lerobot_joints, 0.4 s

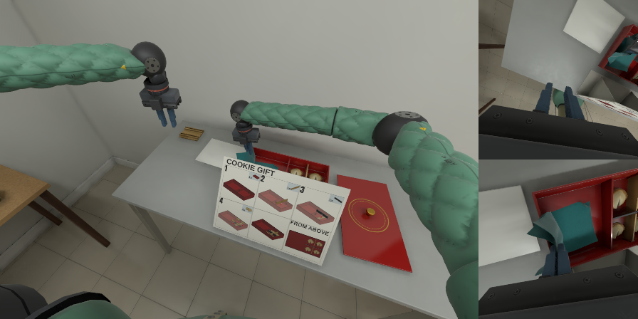R joints 78 14 -97 82 78 -90 81, 804 67 930, -3 -20 -98, -20 -96 20, 2. L joints 105 64 -107 118 -86 84 53, 675 344 1152, 0 0 -100, 1 -100 1, 24. Torso joints 806. Base. Head 9 46. Camera 146 16 1566, 68 10 -72, 15 -99 0
{"right_j1.pos": 78.5, "right_j2.pos": 14.2, "right_j3.pos": -96.9, "right_j4.pos": 81.7, "right_j5.pos": 77.5, "right_j6.pos": -89.8, "right_j7.pos": 81.2, "right_grip.pos": 2, "left_j1.pos": 105.5, "left_j2.pos": 64.2, "left_j3.pos": -107.1, "left_j4.pos": 118.1, "left_j5.pos": -86.1, "left_j6.pos": 83.6, "left_j7.pos": 53.2, "left_grip.pos": 22, "t1.pos": 806.1, "forward.pos": 0.0, "left.pos": 0.0, "turn_left.pos": 0.0, "pan.pos": 8.5, "tilt.pos": 45.7}

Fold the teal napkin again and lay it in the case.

{"right_j1.pos": 74.4, "right_j2.pos": 25.5, "right_j3.pos": -92.7, "right_j4.pos": 91.2, "right_j5.pos": 75.9, "right_j6.pos": -75.6, "right_j7.pos": 78.8, "right_grip.pos": 0, "left_j1.pos": 105.5, "left_j2.pos": 64.3, "left_j3.pos": -107.1, "left_j4.pos": 118.0, "left_j5.pos": -86.0, "left_j6.pos": 83.6, "left_j7.pos": 53.0, "left_grip.pos": 22, "t1.pos": 804.8, "forward.pos": 0.0, "left.pos": 0.1, "turn_left.pos": 0.0, "pan.pos": 8.5, "tilt.pos": 45.7}
